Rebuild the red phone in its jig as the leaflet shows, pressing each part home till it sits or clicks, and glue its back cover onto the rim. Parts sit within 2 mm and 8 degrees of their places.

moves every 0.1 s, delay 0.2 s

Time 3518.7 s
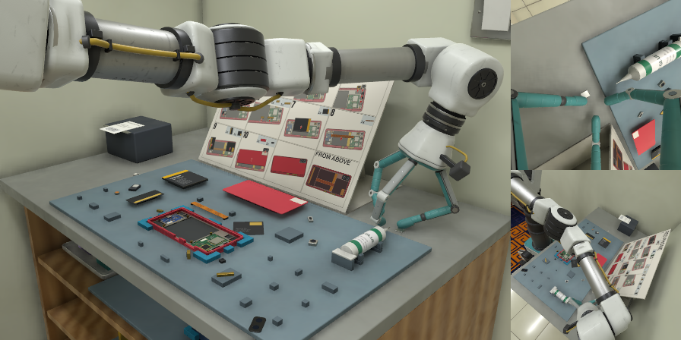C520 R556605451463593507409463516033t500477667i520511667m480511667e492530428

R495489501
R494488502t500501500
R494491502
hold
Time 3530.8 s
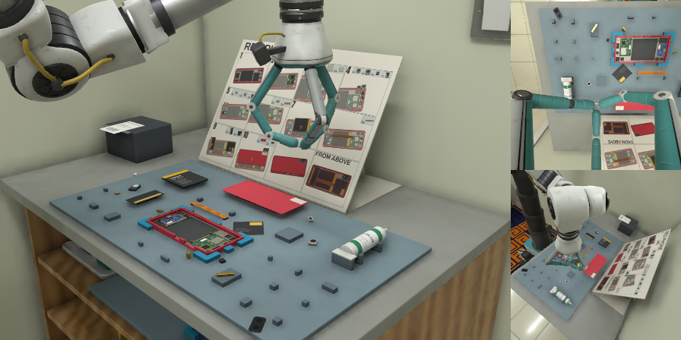C520 R521568436504600503475498597010t500491667i511506668m490507667e432525420

R505512515509500491500e496518478
R503508510507500493500e500513483
R501505506e503507490
hold
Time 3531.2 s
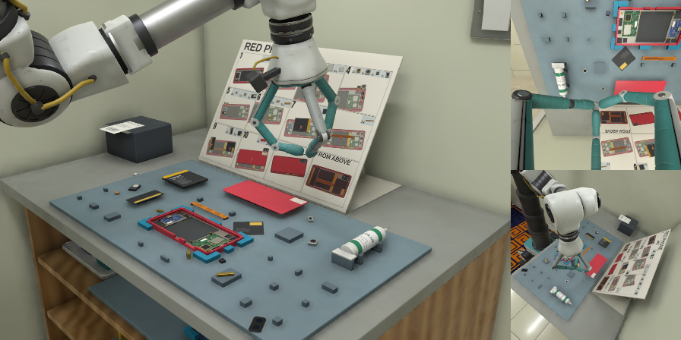C520 R524572443517597515474489596010t500491667i510506667m490506667e427532413

hold
hold
R498500499
hold
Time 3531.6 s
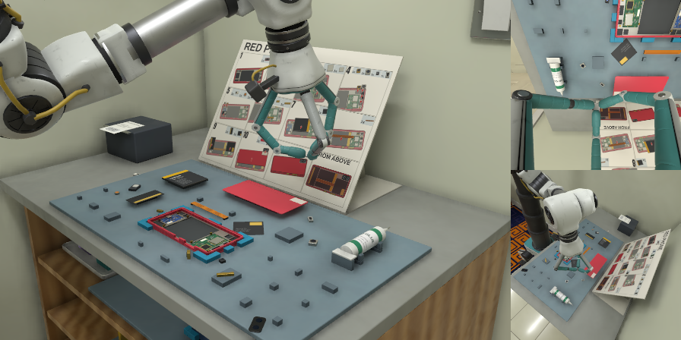C520 R525573445520596519473487595010t500491667i510506667m490506667e426534410

Re511504493
Re518512480
Re525519467
Re530521460
Re533519457
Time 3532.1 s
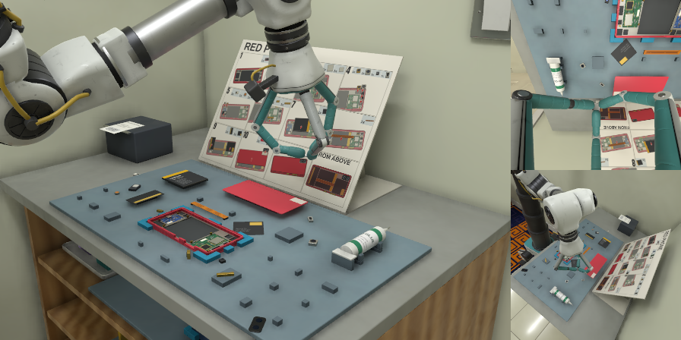C520 R525573445520596519473487595010t500491667i510506667m490506667e427536408

Re536516456
R499500500e538512456
Re539509456
R498501500e537505460
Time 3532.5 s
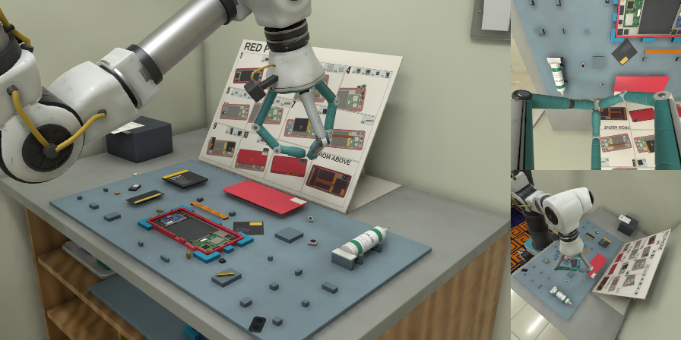C520 R525573445520596518473487596010t500491667i510506667m490506667e436543394

Re528502473
hold
hold
hold
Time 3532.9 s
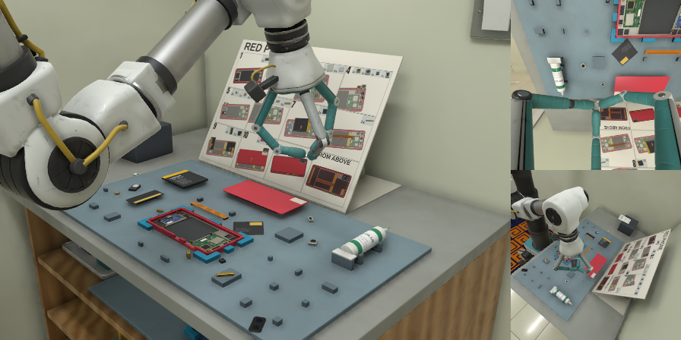C520 R525574445520596518473487596010t500491667i510506667m490506667e446546380

hold
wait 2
R498498502
R499494506500499500500e512495505
R498489513e518492508
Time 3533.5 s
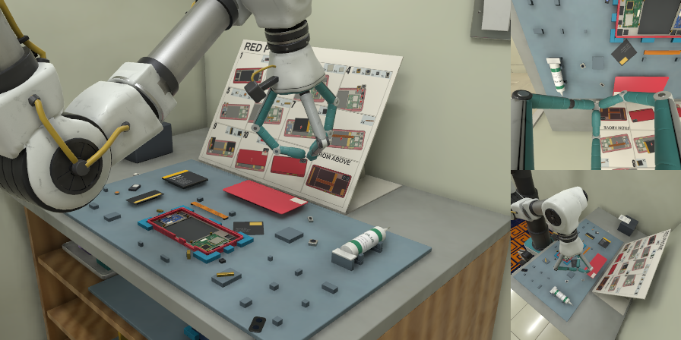C520 R525574445520596519473487595010t500491667i510506667m490506667e447546379

R498484519499498501500e525489510
R496478526499497501500e530485513
R494472533499496502500e536481516
R489468539499495502500e540478518
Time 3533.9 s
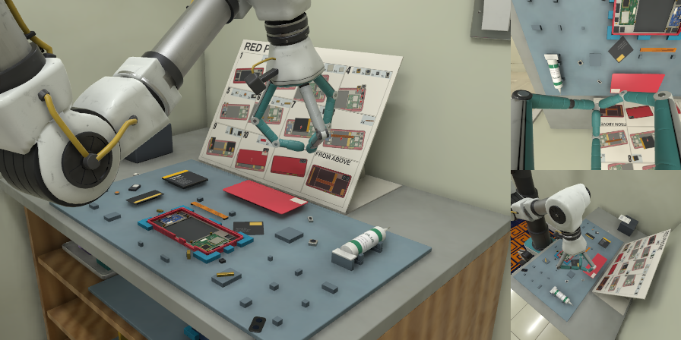C520 R525571448519596519472487595010t500491667i510506667m490506667e450545380

R483467542498495502500e543475517
R482472537498495502500e547474507
R481478531499495502500e552472496
R479483526499495502500e555469490
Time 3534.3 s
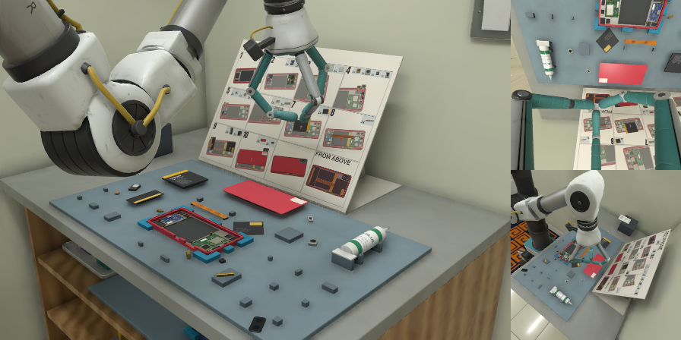C520 R522561460517597518468488594010t500491667i510506667m490506667e462539385

R468486529498493503500e552466495
R444495533496490504500e534471507
R430508527496487505500e524477507
R430519515496487504500e526478496
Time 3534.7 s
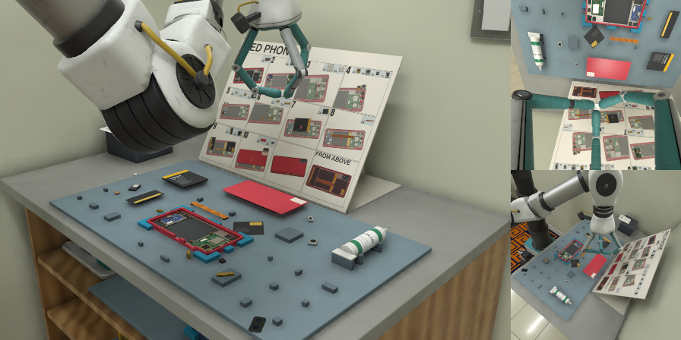C520 R515554471514598516463490592010t500491667i510506667m490506667e478530383

R445525501496489504500e537472484
R459525492497491504500e545462480
R470524486497492504500e546455480
R477521482497493504500e545450481
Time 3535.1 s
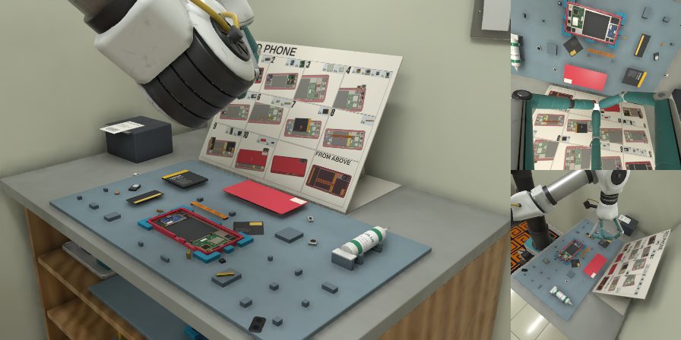C520 R493558477509599512451494587010t500491667i510506667m490506667e487522383

R484518477497495503500e542446482
R491516472497497503500e538445481
R498515466497500503500e534445478
R502514460497503504500e530447475
